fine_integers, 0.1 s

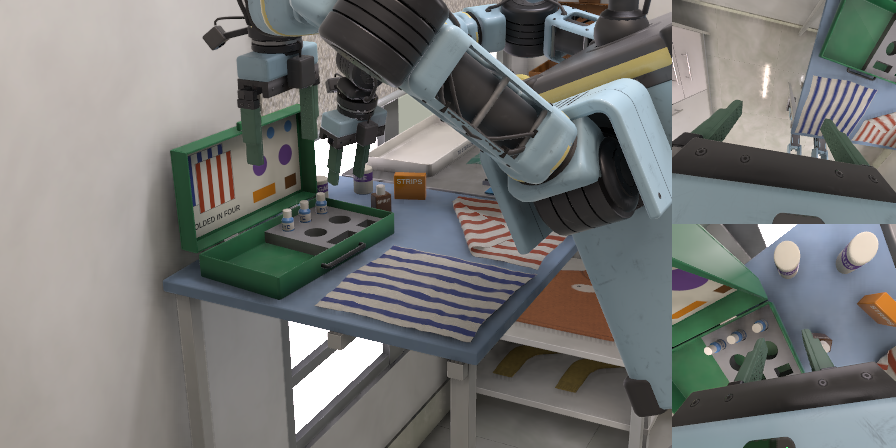R 614 -113 91, 22 -5 -97, -28 -96 -2, 49. L 442 301 288, 0 0 -100, 0 -100 0, 110. Base. Camera -302 1310 668, 51 -78 -37, -84 -54 -4
61427,-11316,9146,30726,-4369,3606,4925,44209,30058,28751,31411,19,-7,11000,0,0,0

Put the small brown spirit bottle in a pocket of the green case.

58555,-14297,8752,30361,-7498,1180,5197,44234,30042,28827,31409,17,8,11000,8,2,0
